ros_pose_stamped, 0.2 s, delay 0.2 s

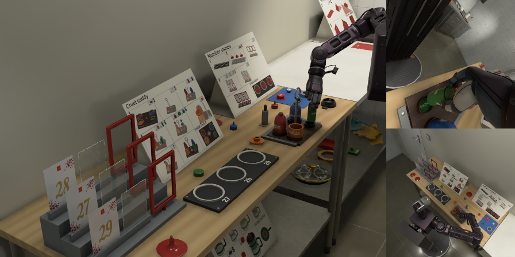R 339 -234 108, 16 6 -98, -29 96 1, 27, tips 13 18 104, 20 58 105, 6 59 105, -8 35 47, -18 35 43. Base. Camera -6 1710 926, 37 -82 -43, -92 -40 -2
pose: {position: {x: 0.3392, y: -0.2342, z: 0.1076}, orientation: {x: -0.144, y: 0.986, z: 0.016, w: 0.086}}
gripper: {position: 0.0274}
thumb: {thumb_x: 0.0127, thumb_y: 0.0184, thumb_z: 0.1044}
index: {index_x: 0.0201, index_y: 0.0578, index_z: 0.1052}
middle: {middle_x: 0.0055, middle_y: 0.0591, middle_z: 0.1053}
ring: {ring_x: -0.0083, ring_y: 0.0352, ring_z: 0.0469}
little: {little_x: -0.0184, little_y: 0.0347, little_z: 0.0428}
base: {forward: 0.0000, left: 0.0000, turn_left: 0.000}

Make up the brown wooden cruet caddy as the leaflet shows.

pose: {position: {x: 0.3469, y: -0.2456, z: 0.1035}, orientation: {x: -0.153, y: 0.984, z: 0.013, w: 0.087}}
gripper: {position: 0.0130}
thumb: {thumb_x: 0.0138, thumb_y: 0.0343, thumb_z: 0.1005}
index: {index_x: 0.0189, index_y: 0.0494, index_z: 0.1032}
middle: {middle_x: 0.0052, middle_y: 0.0504, middle_z: 0.1025}
ring: {ring_x: -0.0084, ring_y: 0.0345, ring_z: 0.0474}
little: {little_x: -0.0181, little_y: 0.0347, little_z: 0.0428}
base: {forward: 0.0000, left: -0.0002, turn_left: 0.000}
